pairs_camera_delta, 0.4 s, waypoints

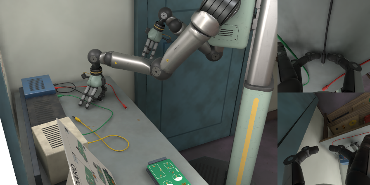R 44 -228 1581, -41 78 48, -5 50 -86, 24, tips 0 -22 129, 23 103 129, 0 20 131, -23 102 129. L -212 38 1449, -1 90 43, 57 -35 74, 14, tips 0 17 128, 23 -102 130, 0 -15 130, -23 -103 129. Base. Camera 691, 0 -89 -45

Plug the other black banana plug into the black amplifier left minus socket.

R: position x=+0 y=+0 z=+0 rotation rx=+0.1 ry=+0.0 rz=+0.0 grip=-1 thumb thumb_x=+0 thumb_y=+0 thumb_z=+0 index index_x=+0 index_y=+0 index_z=+0 middle middle_x=+0 middle_y=+1 middle_z=+0 ring ring_x=+0 ring_y=+0 ring_z=+0 | L: position x=-1 y=+1 z=+0 rotation rx=-0.1 ry=-0.1 rz=+0.0 grip=-11 thumb thumb_x=+0 thumb_y=-4 thumb_z=+0 index index_x=+0 index_y=-1 index_z=-1 middle middle_x=+0 middle_y=+7 middle_z=+0 ring ring_x=+0 ring_y=+0 ring_z=+0 | base forward=+0 left=+0 turn_left=+0.0
